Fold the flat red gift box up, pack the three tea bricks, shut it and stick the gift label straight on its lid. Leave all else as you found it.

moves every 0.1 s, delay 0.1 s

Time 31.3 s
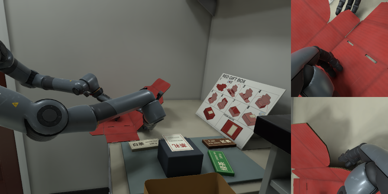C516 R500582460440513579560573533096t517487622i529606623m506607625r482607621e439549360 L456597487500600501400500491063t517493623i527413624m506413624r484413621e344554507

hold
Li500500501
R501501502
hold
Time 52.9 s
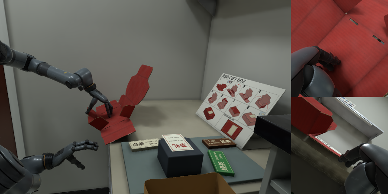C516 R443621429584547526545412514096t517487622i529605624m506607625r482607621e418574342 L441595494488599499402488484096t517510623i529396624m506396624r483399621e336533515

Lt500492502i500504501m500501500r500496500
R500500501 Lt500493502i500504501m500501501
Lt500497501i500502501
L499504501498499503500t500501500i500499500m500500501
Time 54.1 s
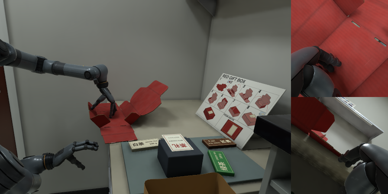C516 R443621429584547526545412514096t517487622i529605624m506607625r482607621e418574343 L445592495458590489411456488093t516509623i529398625m506400624r482396621e355535514

Lm500493501
Li500499500m500492501
L496510501m500492500
Lm500491500r500499499
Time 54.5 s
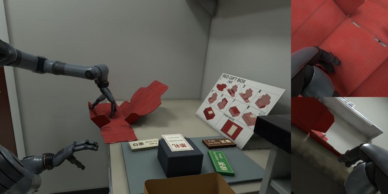C516 R443621429584547527545412514096t517487622i529605624m506607625r482607621e418574343 L445592495458590489411456488096t516510622i529396624m506400625r482396621e355535514

Lm500490500
L501501502500500500500m500489500
Lm500488500
Lm500488499
Lr500501501
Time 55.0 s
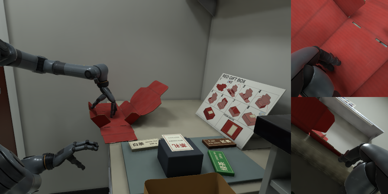C516 R443621430584547526545412514096t517487622i529605624m506607625r482607621e418575343 L446591495459591489410458487096t516510622i529396624m506396625r482395620e354535514

hold
L499505500499500502500m500491498
L497508500498500504500
L496511499497500506500
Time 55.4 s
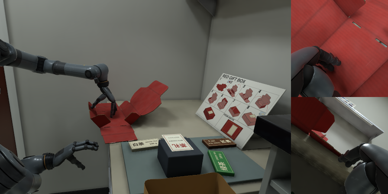C516 R443621430584547527545412514096t517487622i529605624m506607625r482607621e418574343 L445591495459591489410458487096t516510622i529396624m506395625r482396621e354535514

L496511499497500506500
Lm500493499
hold
hold
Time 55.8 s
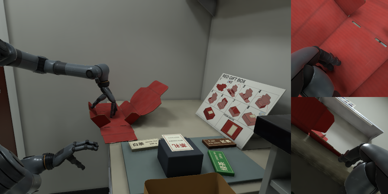C516 R443621429584547526545412514096t517487622i529605624m506607625r482607621e418574343 L445591495457590489411456487096t516510622i529396624m506394623r482396621e355535514

Lm500493500
hold
hold
hold
Lm500494501
hold
hold
Lm500494501
hold
L495511498
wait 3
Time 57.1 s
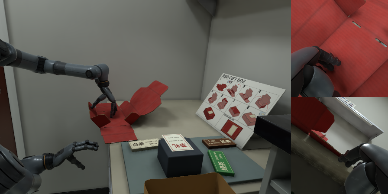C516 R443621429584547526545412514096t517487622i529605624m506607625r482607621e418574342 L445591495458590489411456487096t516510622i529396624m506395625r482396621e355535514

hold
hold
hold
Lm500495500
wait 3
Lm500495501
hold
hold
Lm500496501
hold
R506501503500501500500
R515500507500502500500
R521500511500504501500
R523500512500504501500 Lm500496500
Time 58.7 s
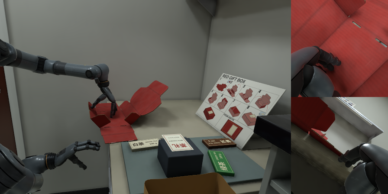C516 R447620431585546525545411513096t517487622i529605624m506607625r482607621e418574345 L445591495458590489411457487096t516510622i529396624m506395625r482396621e355535514

R518497509
R510490504
R503486501
R501485499500499500500
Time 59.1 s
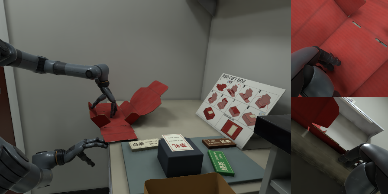C516 R453618433585547522546412512096t517487622i529605624m506607625r482607621e419573346 L445591495458590489411456487096t516510622i529396624m506395624r482396621e355535514

R503483498499496501500e516489489
R507478495499491502500e525481480
R507474496500489504500e526478475
R504472501500490507500m500502499e522479478
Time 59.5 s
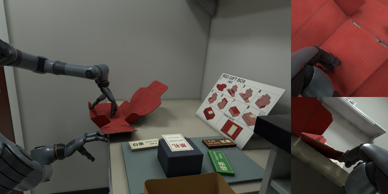C516 R454610432583549527546413515096t517487622i529605624m506606625r482607621e426569340 L445591495458590489411456487096t516510622i529396624m506395624r482396621e355535514

R501472507501491509500e518481484
R499472510502492510500e515483487 Lm500497501
R499473511502492510500e512484489
R498474513502492511500i500504499m500499501e511484491
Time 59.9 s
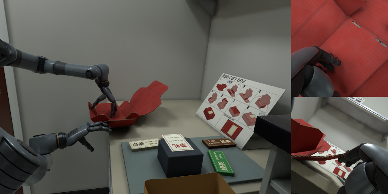C516 R454599434572558539554419521096t517487622i529604624m506608624r482607621e434560332 L445591495458590489411456487096t516510622i529396624m506395624r482396621e355535514

R496476515501493512500e509487495
R493478518499495513500e507491501
R492480519497497513500i500503499e505495508
R490480520496499513500e504497514
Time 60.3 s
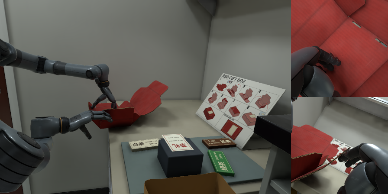C516 R452589440556569546566429525096t517487622i529606623m506607625r482607621e438555330 L446591495458590489411456487096t516510622i529396624m506395624r482396621e355535514

R489482521494500513500
R489484523493500514500
R491487524493498515500
R495489524494496514500
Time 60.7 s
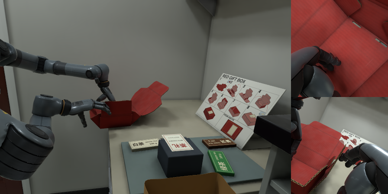C516 R446581450538583540580449531096t517487622i529608623m506607625r482607621e439554339 L446591495458590489411456487096t516510622i529396624m506395624r482396621e355535514

R500491525494494513500i500499500e505491519 Lm500497502
R504494525493492513500e507487517
R505496520495493510500e506489512
R503499510498496505500 Lm500497501
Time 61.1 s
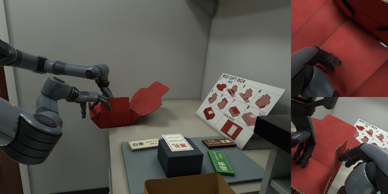C516 R446578459519591535585466540096t517487622i529606623m506607625r482607621e441551345 L446591495458590489411456487096t516510622i529396624m506395625r482396621e355535514

hold
R501501501i500500501
hold
Lm500496500
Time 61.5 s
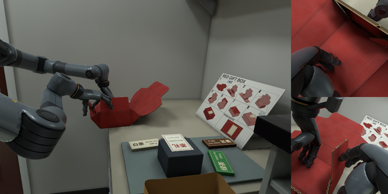C516 R446577461514593535585471544096t517487622i529607623m506607625r482607621e442550346 L446591495458590489411457487096t516510622i529396624m506395625r482396621e355535514

hold
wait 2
R500502502i500501499
hold
Lm500497500
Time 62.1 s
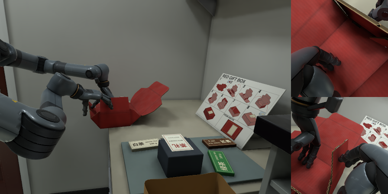C516 R446577461514593535585470543096t517487622i529605624m506607625r482607621e442550346 L445591495458590489411456487096t516510622i529396624m506395625r482396621e355535514

Ri500503499
hold
Lm500497501
Ri500503499
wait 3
